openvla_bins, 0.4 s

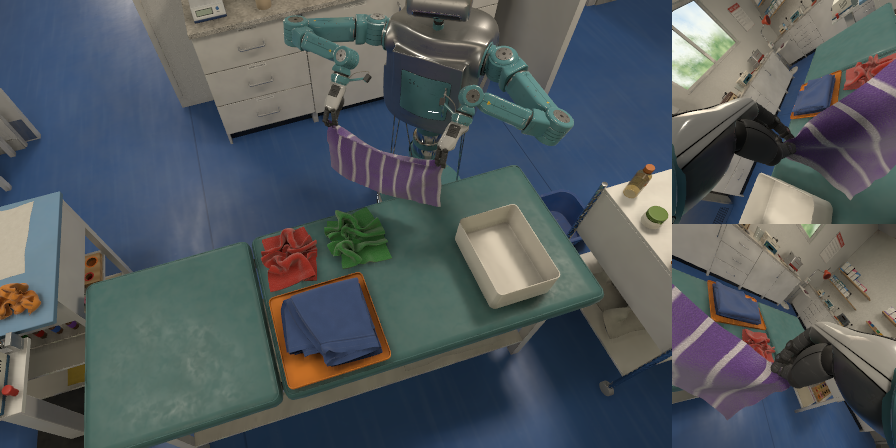R -5 -362 1636, -1 65 76, -50 66 -56, 0, tips 14 50 120, 23 47 122, 3 58 125. L 348 -205 1506, -1 65 76, 50 -66 56, 0, tips 17 -44 123, 22 -58 126, 3 -53 124. Base. Camera 2253, -7 -54 -84

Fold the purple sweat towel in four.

128 128 128 128 128 128 0 128 128 128 128 128 128 128 128 128 128 128 128 128 128 128 0 128 128 128 128 128 128 128 128 128 115 109 148
